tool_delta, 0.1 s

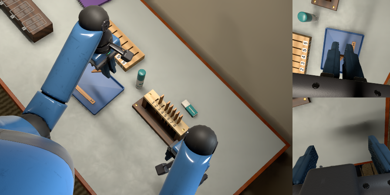R 242 1193 384, 0 100 0, 63 0 -78, 94. L 30 1163 667, 21 98 -7, -68 10 -72, 12. Camera 2132, 11 89 45, 99 -12 0

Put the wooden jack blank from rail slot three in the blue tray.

R500500500 L463513535490486500488
